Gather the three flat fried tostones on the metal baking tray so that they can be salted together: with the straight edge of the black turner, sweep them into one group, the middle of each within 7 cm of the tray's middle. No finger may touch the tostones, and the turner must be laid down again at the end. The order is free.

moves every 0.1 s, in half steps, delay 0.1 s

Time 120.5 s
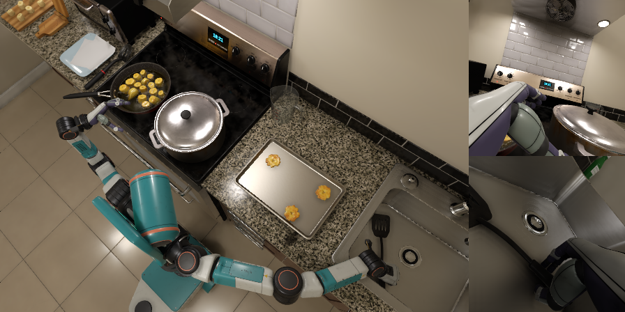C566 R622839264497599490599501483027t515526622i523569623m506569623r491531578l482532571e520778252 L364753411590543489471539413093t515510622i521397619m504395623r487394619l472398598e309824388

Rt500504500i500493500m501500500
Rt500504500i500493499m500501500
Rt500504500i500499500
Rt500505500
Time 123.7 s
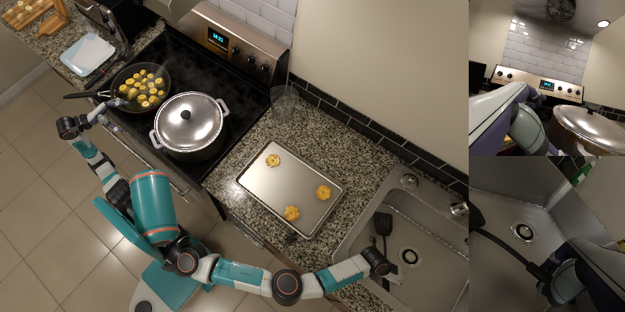C566 R623824265502599489598495478016t515532621i523562623m506564622r492528565l483531557e519773248 L364753411590543489471539413093t515510622i521397619m504395623r487394619l472398598e309824388

R497436500497502484500
R497436500497502484500
R497436503497502484500
R498440504497500484500
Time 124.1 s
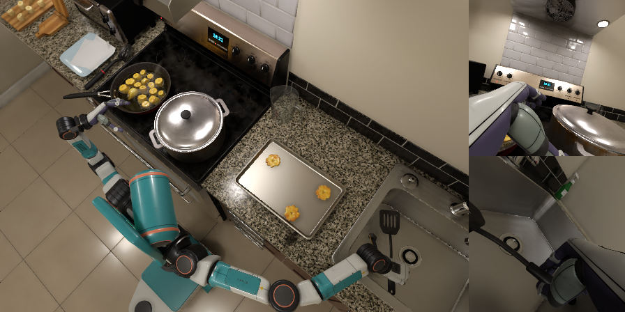C566 R622810264514598486596483477016t515532621i523562623m506564622r492528565l483531557e517770242 L365753411590543489471539413093t515510622i521397619m504395623r487394619l472398598e309824388

R498448504498500486500
R499462501499502490500
R500480500
hold
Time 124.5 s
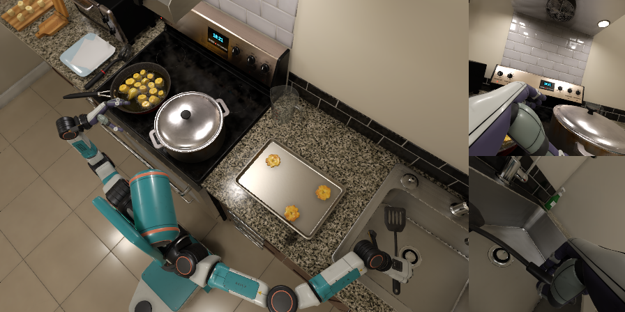C566 R623802265521596484594475477016t515532621i523562623m506564622r492528565l483531557e516769240 L364753411590543489471539413093t515510622i521397619m504395623r487394619l472398598e309824388

R499498499
hold
hold
R500494500 L499496499
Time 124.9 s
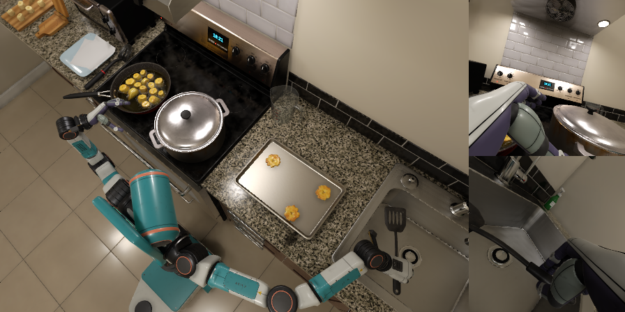C566 R623802265521596484594475477016t515532621i523562623m506564622r492528565l483531557e516769240 L364753411590543489471539413093t515510622i521397619m504395623r487394619l472398598e309824388

R499488499e499496499 L499490499e501492499
R499480499e499490499 L499482499e500484497
R499476499501500499500e499484499 L497476497e499478496
R500470500e499478501 L499472499e499474496
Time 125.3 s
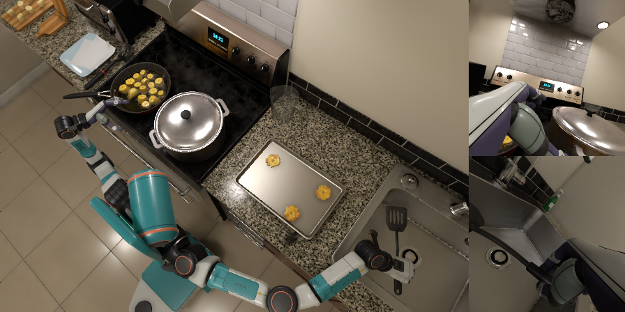C566 R623798265522596485594475477016t514532621i523562623m506564622r492528565l483531557e515767240 L364749411590543489471539413093t515510622i521397619m504395623r487394619l472398598e309821388

R499462499e499470501 L499466499e499468496
R499458499e497464503 L499460499e498462494
R499454499e498460504 L500454500501500499500e495456494
R499448499e497460505 L500448500e493450498
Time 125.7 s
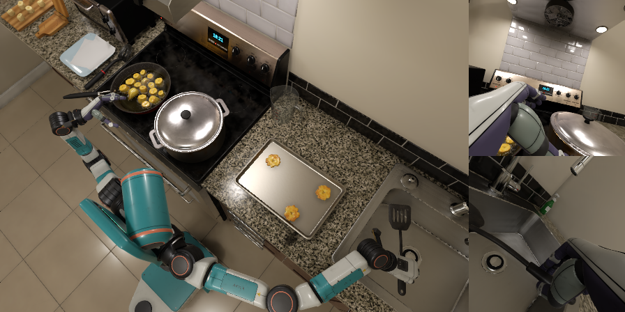C566 R622789265522596485594475477016t514532621i523562623m506564622r492528565l483531557e515760241 L364740411590542489471540413093t515510622i521397619m504395623r487394619l472398598e308812387

R500448500e498462507 L499450499e494450500
R500452500e498462507 L499452499e495454497
R499456499e498462504 L499454499e495454497
R499458499e497462503 L497460497e499460496
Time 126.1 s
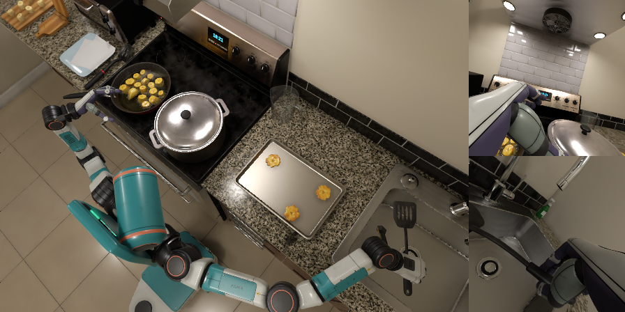C566 R623778265522596485594475477016t514532621i523562623m506564622r492528565l483531557e515751242 L364729411590542489471540413093t515510622i521397619m504395623r487394619l472398598e306801386

R497456500e498462504 L497458500e499460496
R500456503e498460504 L501458501e496456496
R500460497e498462504 L501460501e496460496
R500462497e497464503 L500462500e499462496
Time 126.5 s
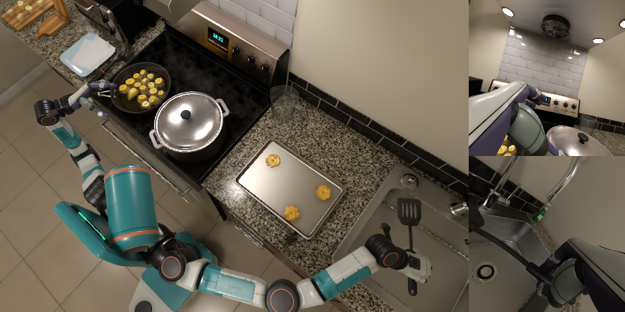C566 R622769265522596485594475477016t514532621i523562623m506564622r492528565l483531557e514742244 L364720411590542489471540413093t515510622i521397619m504395623r487394619l472398598e306792385

R500458500e498462504 L500460500e499460496
R499458501e498460504 L500460500e499460496
R499456499e498460504 L497458500e497458497
R500458500e497462505 L497458500e497458497
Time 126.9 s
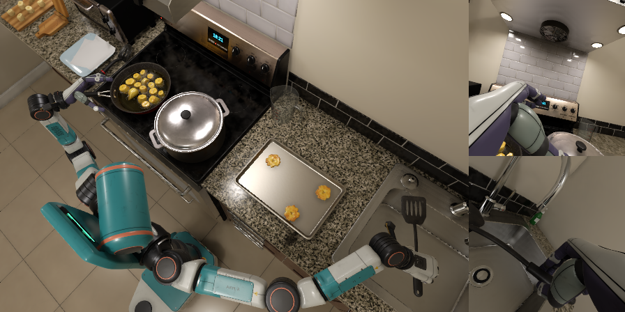C566 R622760265522596485594475476016t514532621i523561623m506564622r492528565l483531557e514734245 L364711411590542489471540413093t515510622i521397619m504395623r487394619l472398598e305783385

R500460503e497462505 L499460499e499460496
R499458501e497462505 L499458499e497458497
R499460499e498464504 L500462500e499462496
R500460500t506525489m499492497r500501498e498462504 L500460500e497460497
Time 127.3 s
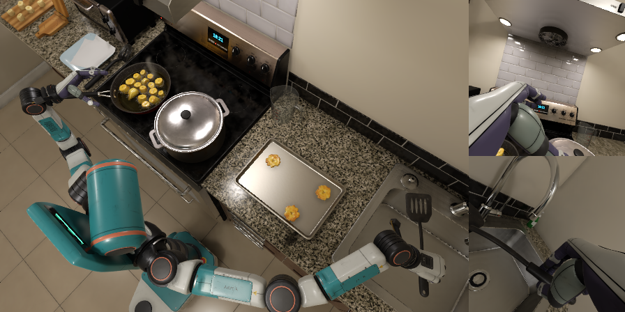C566 R622751265522596485594475477016t514532621i523561623m506564622r492528565l483531557e513725246 L364702411590542489471540413093t515510622i521397619m504395623r487394619l472398598e305774384

R500458500e498462507 L500458500e499458499
R500458500e498462504 L500460500e499458499
R499460499e498464504 L499462499e499462499
R500464500e498466504 L499464499e500464497
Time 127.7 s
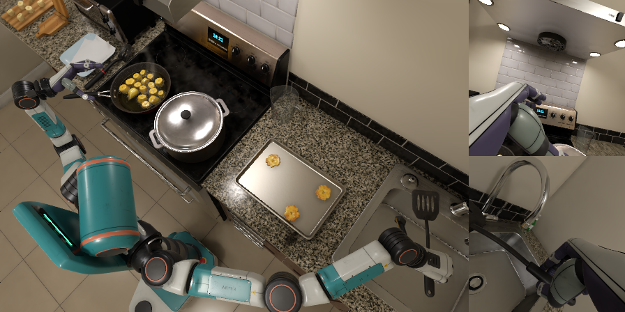C566 R622742265522596485594475477016t515532621i523562623m505564622r492529564l483531557e513717247 L364694411590542489471540413093t515510622i521397619m504395623r487394619l472398598e304765383

R500462500e500464506 L500460500e499460499
R500460500e500464506 L500460500e499460499
R500460500e498464504 L499462499e499462499
R500462500e498466504 L500464500e500464497
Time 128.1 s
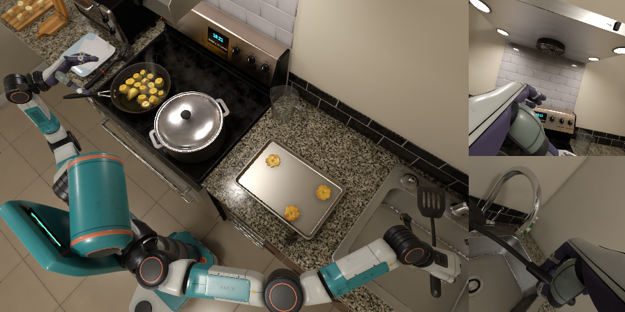C566 R623734265522596485594475477016t515532621i523562623m505564622r492529564l483531557e513709249 L364685411590542489471540413093t515510622i521397619m504395623r487394619l472398598e304757383

R500460500e498464504 L500462500e499460499
R499462501e498464504 L500462500499500501500e499460499
R497460500e498464504 L497462500e500460497
R499458499e498460504 L497458500e500458497
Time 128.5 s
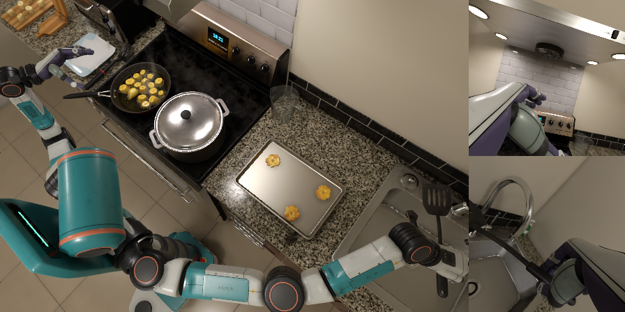C566 R623726265522596485594475477016t515532621i523562623m505564622r492529564l483531557e513701250 L364677411590543489470539413093t515510622i521397619m504395623r487394619l472398598e304748383

R500456500e500458506 L500456500e499458499
R499456499e500460506 L500456500e500458500
R497456497e498462504 L499458499e501460499
R500456500e500460506 L500456500e499458499
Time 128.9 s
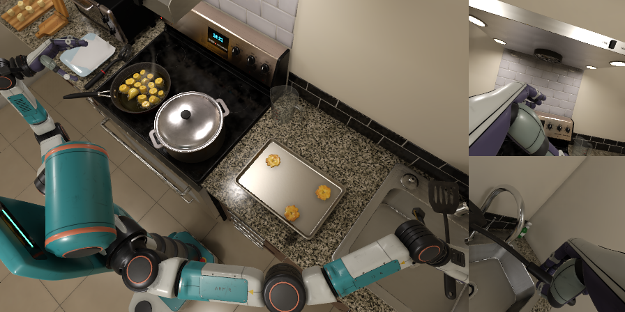C566 R622716264522596485594475476016t515532621i523562623m505564622r492529564l483531557e512692250 L364667411590543489470539413093t515510622i521397619m504395623r487394619l472398598e304738383

R501458504e499460508 L500458500e499460499
R500460506e499462508 L497460500e501462499
R499460501e500464506 L497462500e503464497
R499462499500500500500t504525489e500464503 L499464499e502466496
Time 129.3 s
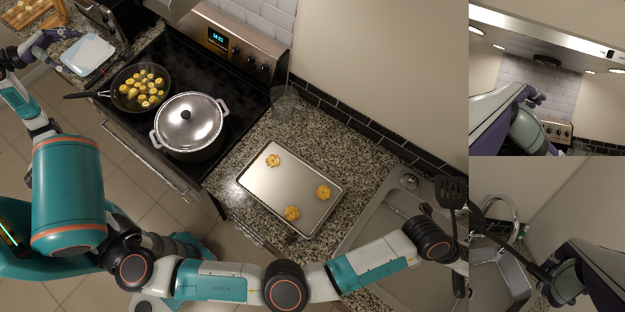C566 R623707266522596485594475477016t515532621i523562623m505564622r492529564l483531557e512684252 L364658411590543489471539413093t515510622i521397619m504395623r487394619l472398598e304729382

R500470497e500468500 L500470497e503472495
R499476496e499478499 L500476500e503478497
R497482497 L500482500e503484500
R499488499 L500488500e497490500
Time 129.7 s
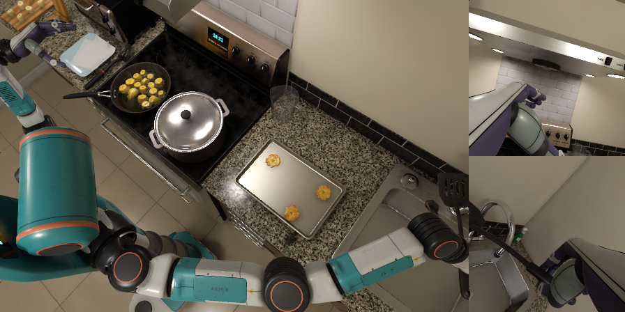C566 R623703265522596485594475477016t514532621i523562623m505564622r492529564l483531557e512679252 L364653411590543489470539413093t515510622i521397619m504395623r487394619l472398598e305724382

Le499496501
hold
hold
R497496500499500499500
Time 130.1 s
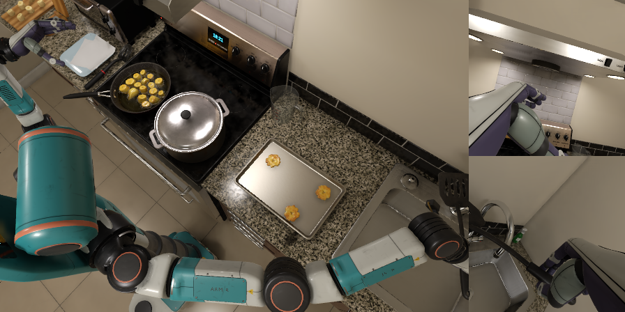C566 R623702265522596485594475477016t514532621i523562623m505564622r492529564l483531557e512678252 L365653411590543489471539413093t515510622i521397619m504395623r487394619l472398598e305724382

R491498502495496497500e500514484
R483500507489494497500
R469504514481490493500
R458506519475484490500
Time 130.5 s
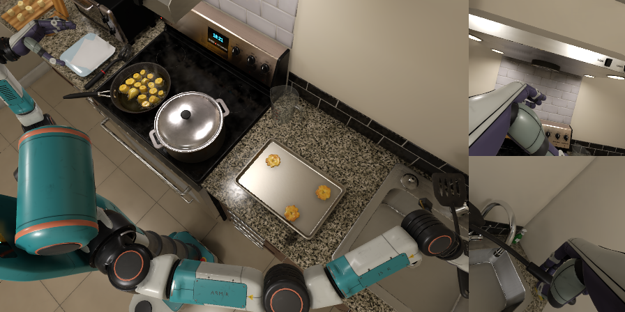C566 R619703267526594477594470484016t514532621i523562623m505564622r492529564l483531557e511682245 L365653412590543489471539413093t515510622i521397619m504395623r487394619l472398598e305723382

R452508518472482487500
R455510521472484487500 L499498499
R457512524471484488500 L503500503
R457510524469484490500
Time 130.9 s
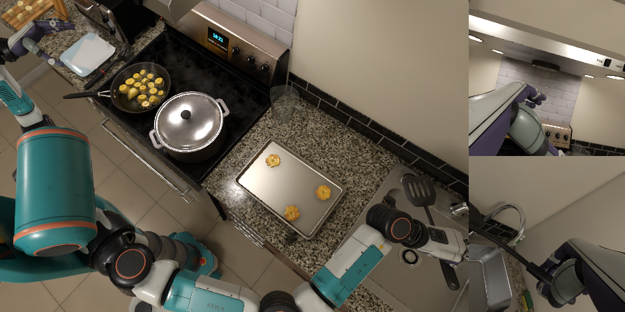C566 R610704271539584461591459504016t514532621i523561623m505564622r492529564l483531557e508686233 L364653411590543489470539413093t515510622i521397619m504395623r487394619l472398598e305723381

R455510524472484490500
R456512526472484490500
R457514527471482488500
R457514533471482488500
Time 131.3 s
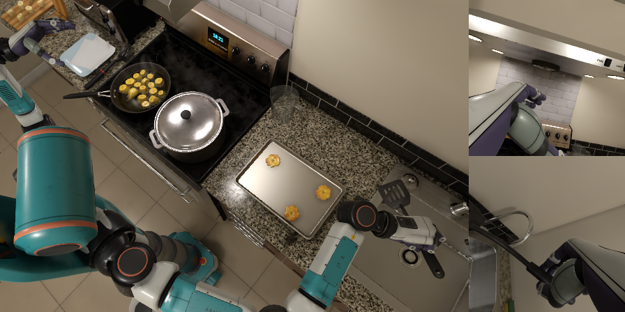C566 R601707277552569450585455525016t514532621i523561623m505564622r492529564l483531557e506687228 L364653411590543489470539413093t515510622i521397619m504395623r487394619l472398598e305723382

R457514533471484488500
R460514533471484488500
R460516533471484488500
R460516536472484490500
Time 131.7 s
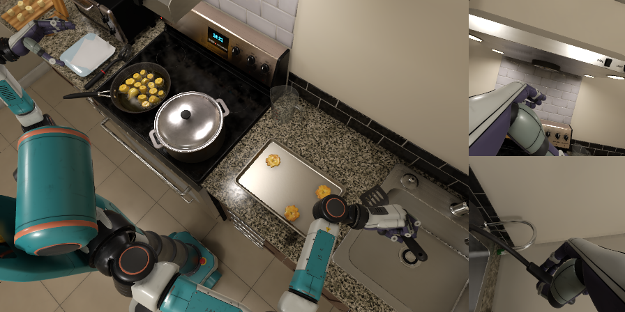C566 R592710284564552443577455546016t514532621i523561623m505564622r492529564l483531557e505688226 L364653411590543489470539413093t515510622i521397619m504395623r487394619l472398598e305723382

R461520537472484490500
R462520542471482488500
R462520544471482488500
R463520546471484488500
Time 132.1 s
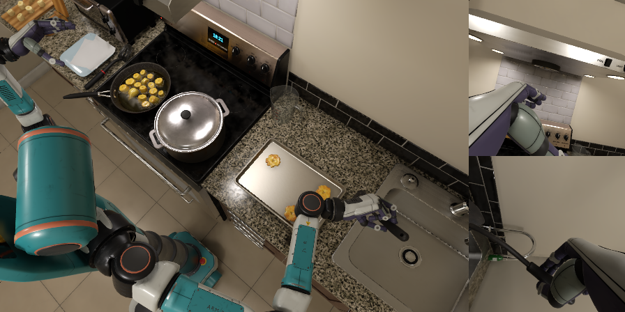C566 R584713293575533443566462565016t514532621i523561623m505564622r492529564l483531557e505691227 L364653411590543489470539413093t515510622i521397619m504395623r487394619l472398598e305723382

R466524549471484488500e507512523
R467526553471484488500
R467524559472484487500
R468528566471482488500
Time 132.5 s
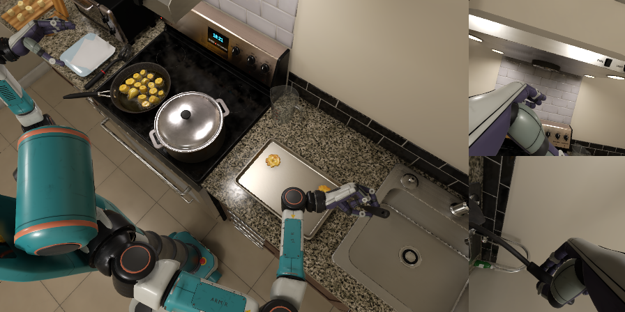C566 R577718306584513448554472580016t514532621i523561623m505564622r492529564l483531557e507695233 L365653411590543489470539413093t515510622i521397619m504395623r487394619l472398598e305723382

R472532571471482488500
R474534576471484488500
R481538587471484488500
R483536592475484490500e506526567
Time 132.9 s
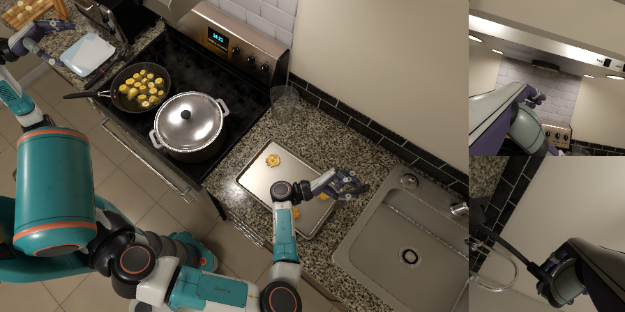C566 R572725323591494458541488590016t514532621i523562623m505564622r492529564l483531557e508702244 L364653411590543489471539413093t515510622i521397619m504395623r487394619l472398598e305723382

R487530576482488492500i498484495e504518558
R493518552489492494500
R497510524493496498500
hold
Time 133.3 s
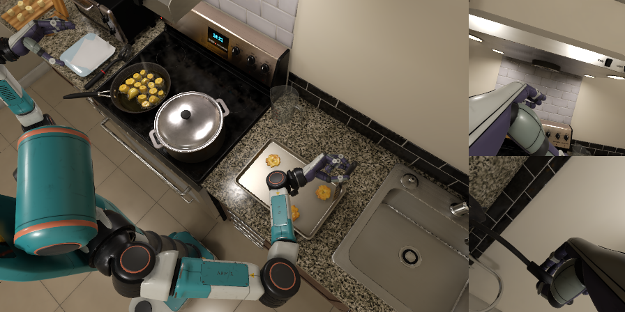C566 R570730336593486465535496594016t515532621i524562623m506564622r492529564l483531557e508705254 L364653411590543489471539413093t515510622i521397619m504395623r487394619l472398598e305723382

L501498499
hold
hold
hold
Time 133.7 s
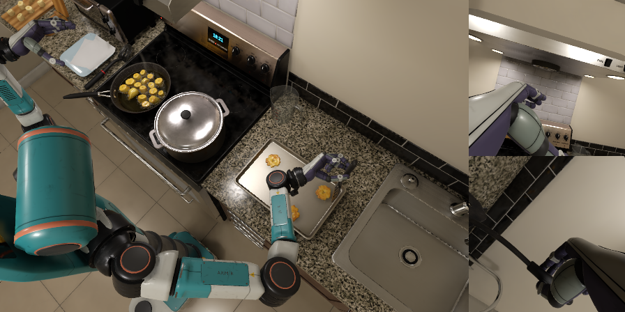C566 R570730336593486465535496594016t515532621i524562623m506564622r492529564l483531557e508705254 L365653411590543489471539413093t515510622i521397619m504395623r487394619l472398598e305723382

R500508500500506497500 L499500499
R499518501499512496500
R498524504499512496500t505524490m500492497
R497524503499510496500
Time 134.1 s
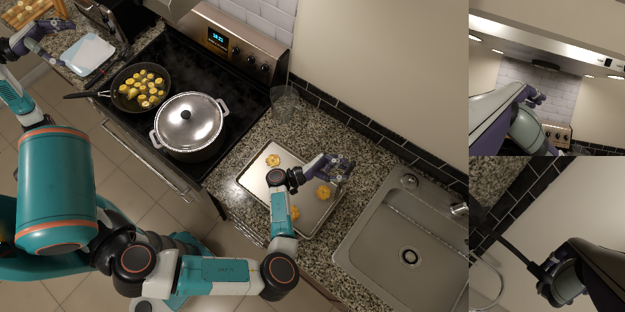C566 R570734336590484460540495591016t515532621i524562623m506564622r492529564l483531557e508708259 L364653411590543489471539413093t515510622i521397619m504395623r487394619l472398598e305723381

R497522500500506497500
R499520501 L500498500
R491512502 L501500501
R481502506500498500500
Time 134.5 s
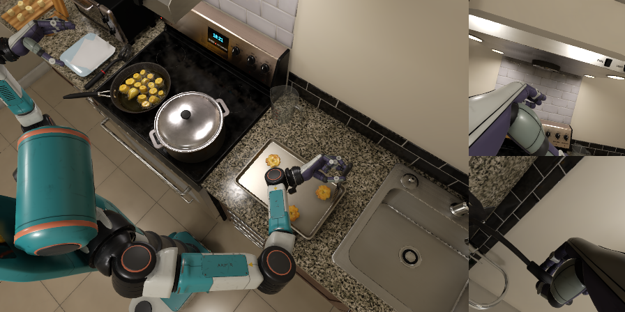C566 R569738337589483457543495590016t515532621i524562623m506564622r492529564l483531557e507711261 L364653411590543489470539413093t515510622i521397619m504395623r487394619l472398598e305723381

R475498508500496500500
R474498510500494500500 L499498499
R474498510500494500500
R471498512500494500500
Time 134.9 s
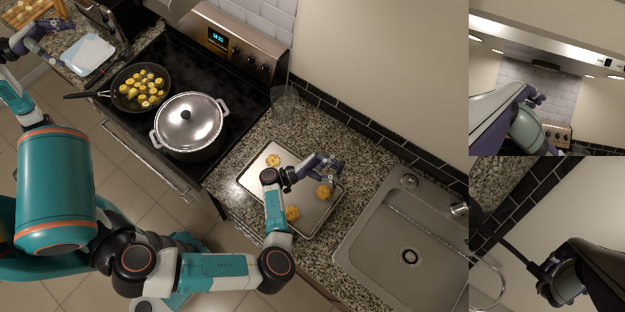C566 R563738339590483461539495592016t515532621i524562623m506564622r492529564l483531557e506712261 L365653411590543489470539413093t515510622i521397619m504395623r487394619l472398598e305723382

R465500515500492500500
R461500516500490500500e501498501
R461498513500490500500e503496500
R461498510500492500500
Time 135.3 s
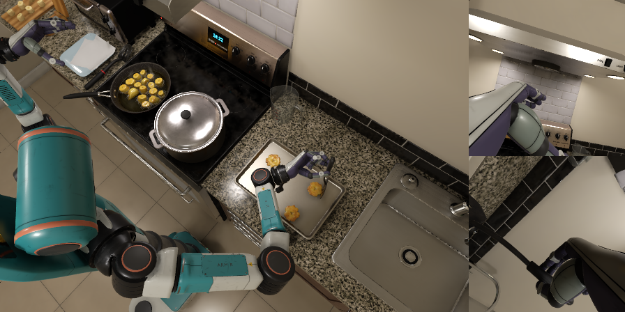C566 R555738343593483467533495594016t515532621i524562623m506564622r492529564l483531557e506712261 L364653411590543489471539413093t515510622i521397619m504395623r487394619l472398598e305723382

R461498510500492500500
R461500510500492500500
R464498511500494500500
R470498508500494500500i496483495
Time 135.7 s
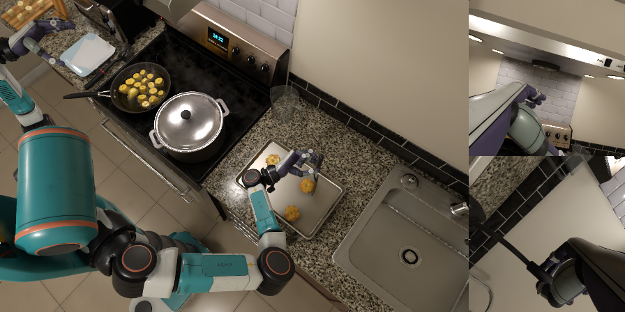C566 R547738345595483472527495596016t515532621i524562623m506564622r492529564l483531557e506713261 L364653411590543489470539413093t515510622i521397619m504395623r487394619l472398598e305723382

R473500505
R479496503500496500500
R491480502
R504462496m500494498
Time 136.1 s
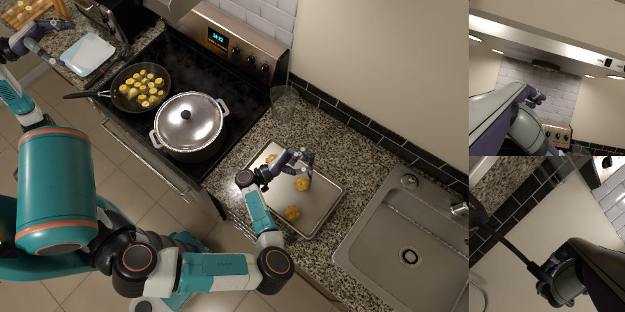C566 R543736347595483475524495597016t515532622i522562623m506563622r492529564l483531557e506713260 L365653412590543489470539413093t515510622i521397619m504395623r487394619l472398598e305723382

R508456485500510500500e507478496
R506460476500518500500
R502476475500524500500
R499492472500528500500
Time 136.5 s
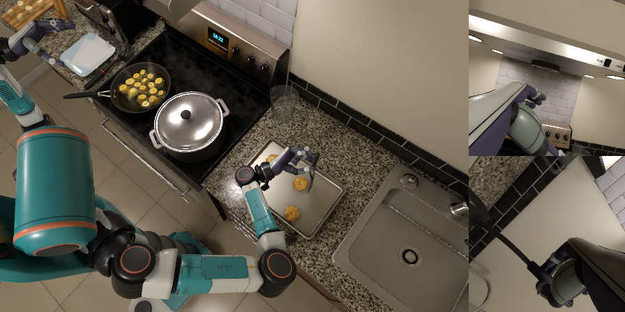C566 R544728341592483464536495593016t515532622i522562623m506563622r492529564l483531557e507710260 L364653411590543489471539413093t515510622i521397619m504395623r487394619l472398598e305723382

R496498469503530500500
R494498466503530500500
R495500464500530500500
R495500464500530500500
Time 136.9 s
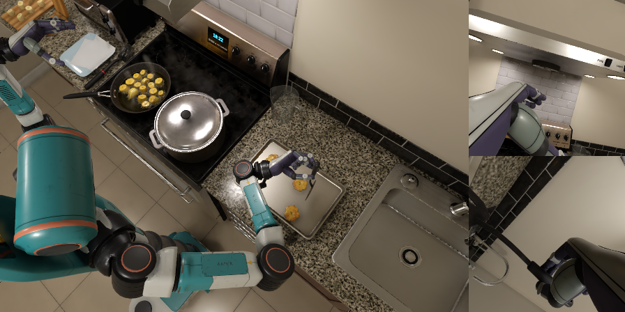C566 R543728334582484444555495583016t515532622i522562623m506563622r492529564l483531557e506712264 L364653411590543489471539413093t515510622i521397619m504395623r487394619l472398598e305723382

R497500463501530501500
R496500466501528501500e491520508
R496500469501528501500e475554498
R496500466500528500500e459578493
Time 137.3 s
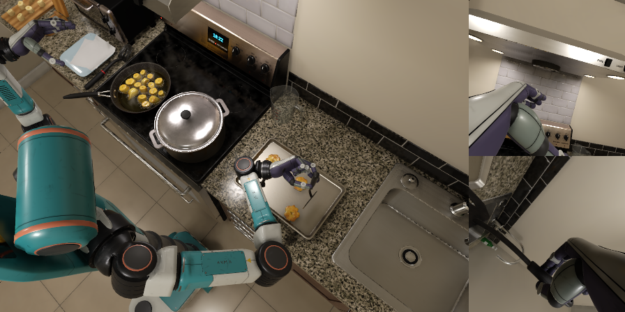C566 R542729326568485428572495569016t515532622i522562623m506563622r492529564l483531557e503719265 L364653411590543489470539413093t515510622i521397619m504395623r487394619l472398598e305723382

R497500460500530500500e454578493
R498498462500530500500t503524490e455568500
R498500464500528500500e457558506
R498500467500524500500e461546508
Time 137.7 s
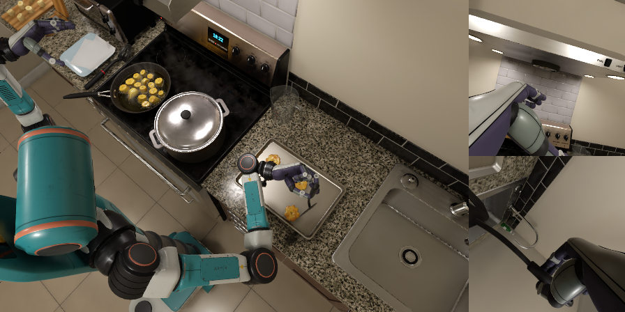C566 R541729317550486415586495551016t514532621i522561623m506564622r492529564l483531557e493734265 L364653411590543489470539413093t515510622i521397619m504395623r487394619l472398598e305723382

R497500476500518500500e473530505
R497500484500512500500e486516505
Re494506502
hold
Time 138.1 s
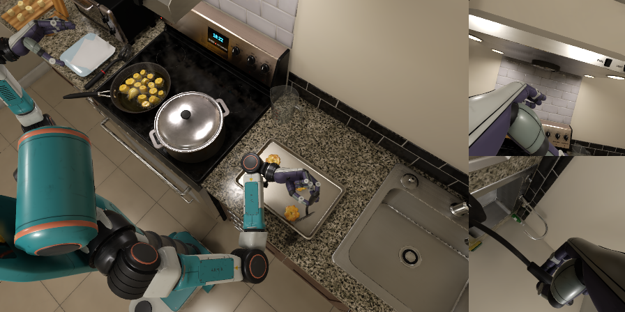C566 R540729313541486410590495542016t514532621i522561623m506564622r492529564l483531557e489739266 L364653411590543489470539413093t515510622i521397619m504395623r487394619l472398598e305723382

R500498500
hold
hold
hold
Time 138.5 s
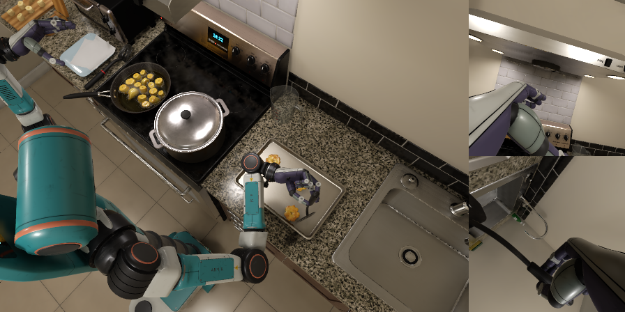C566 R540729313542486410590495543016t514532621i522561623m506564622r492529564l483531557e489738266 L365653412590543489471539413093t515510622i521397619m504395623r487394619l472398598e305723382

L497498497
R500498500
R501498501
hold
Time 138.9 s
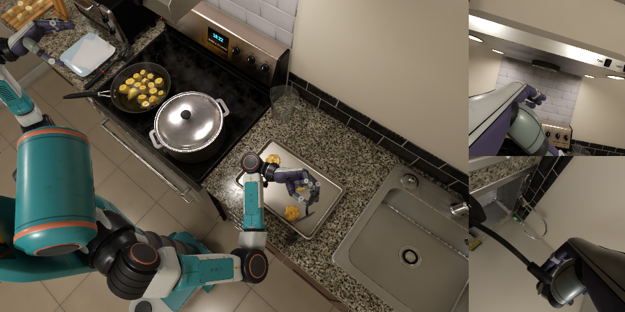C566 R540729313542486410590495543016t514532621i522561623m506564622r492529564l483531557e489738266 L365653411590543489470539413093t515510622i521397619m504395623r487394619l472398598e304723381

hold
hold
Re487512501 L499500499
Re468530507 L499500499
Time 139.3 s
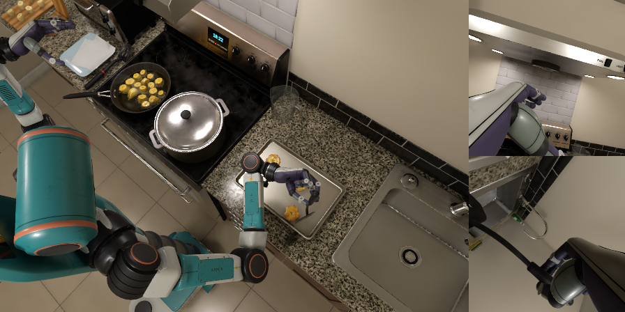C566 R540729313542486410590495543016t514532621i522561623m506564622r492529564l483531557e488739266 L365653411590543489470539413093t515510622i521397619m504395623r487394619l472398598e305723382

Re455542510
Re448544514
Re445542517
Re444538521
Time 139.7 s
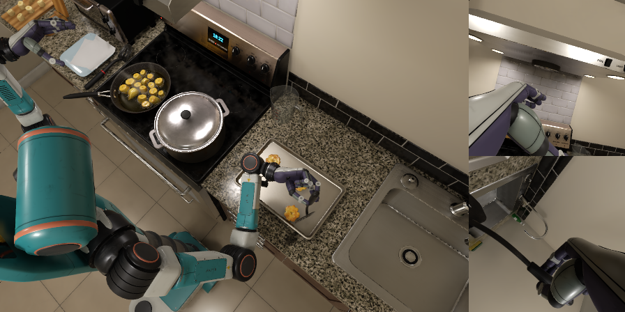C566 R540729313542487410590495542016t514532621i522561623m506564622r492529564l483531557e477749270 L364653411590543489470539413093t515510622i521397619m504395623r487394619l472398598e305723382

Re439536525
Re445530525
hold
hold
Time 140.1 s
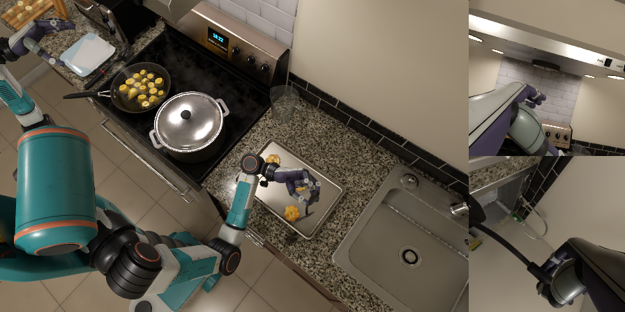C566 R540729313542486410590495542016t514532621i522561623m506564622r492529564l483531557e467754274 L364653411590543489471539413093t515510622i521397619m504395623r487394619l472398598e305723382

hold
hold
hold
R498514504499502499500
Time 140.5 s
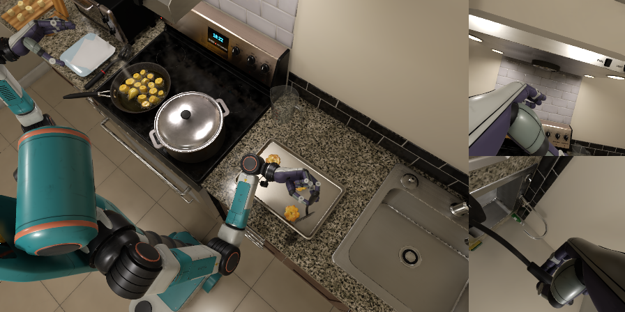C566 R540729313542486410590495543016t514532621i522561623m506564622r492529564l483531557e467754274 L364653411590543489471539413093t515510622i521397619m504395623r487394619l472398598e305723382

R498528510497504500500
R498530510499504501500
R498526507500504500500
R499522501
